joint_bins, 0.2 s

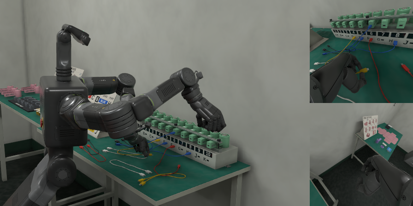R joints 130 76 -107 105 -104 86 -98, 473 -430 323, 14 25 -96, 65 -75 -10, 11, tips 17 29 107, 17 66 108, 6 43 74, -10 40 65, -21 39 60. L joints 92 14 -123 118 -131 98 6, 408 83 37, 37 -17 -91, -43 -90 0, 2, tips 18 -34 106, 19 -58 108, 7 -45 65, -10 -42 58, -22 -41 53. Torso joints 295. Base. Camera -180 -1666 776, 32 91 -25, 94 -33 1

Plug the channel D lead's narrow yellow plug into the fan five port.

128 128 128 128 128 128 128 29 128 128 128 128 128 128 128 128 128 128 128 128 128 128 128 133 130 131 132 132 129 126 0 128 128 128 128 128 128 128 128 128 128 128 128 128 128 128 128 128 128 128
